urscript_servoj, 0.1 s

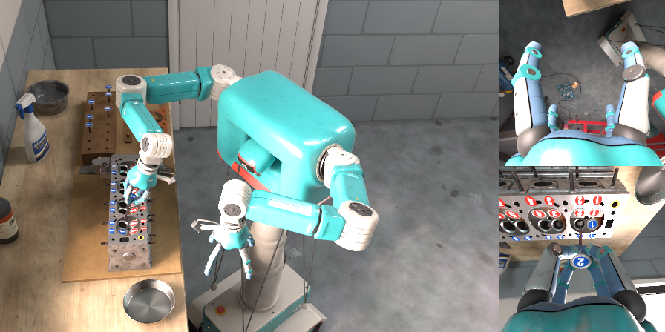R joints 92 37 -70 95 75 -97 63, 512 -105 234, 35 -15 -93, 92 24 31, 1, tips 0 -7 121, 4 0 121, 0 7 120, -10 0 121. L joints 99 68 -74 96 -70 98 -39, 460 278 311, 0 0 -100, 0 -100 0, 126, tips 0 73 123, 73 0 123, 0 -73 123, -73 0 123. Torso joints 493. Base. Camera 1070 910 1441, -52 -52 -68, -75 66 8
servoj([1.6037, 0.6503, -1.2167, 1.6661, 1.3142, -1.6966, 1.0967]) # right
rq_move(252) # right
set_thumb([0.000, -0.007, 0.121]) # right
set_index([0.004, 0.000, 0.121]) # right
set_middle([0.000, 0.007, 0.120]) # right
set_ring([-0.010, 0.000, 0.121]) # right
servoj([1.7213, 1.1936, -1.2955, 1.6829, -1.2294, 1.7127, -0.6871]) # left
rq_move(0) # left
set_thumb([0.000, 0.073, 0.123]) # left
set_index([0.073, 0.000, 0.123]) # left
set_middle([0.000, -0.073, 0.123]) # left
set_ring([-0.073, 0.000, 0.123]) # left
set_torso([0.493])
set_base([0.000, 0.000, 0.0000])

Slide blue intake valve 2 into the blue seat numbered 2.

servoj([1.6001, 0.6392, -1.2257, 1.6535, 1.3101, -1.6985, 1.0910]) # right
rq_move(255) # right
set_thumb([0.000, 0.005, 0.113]) # right
set_index([-0.015, -0.001, 0.107]) # right
set_middle([0.000, -0.008, 0.110]) # right
set_ring([0.011, -0.001, 0.107]) # right
servoj([1.7206, 1.1945, -1.2955, 1.6829, -1.2294, 1.7124, -0.6881]) # left
set_base([0.000, 0.000, 0.0003])
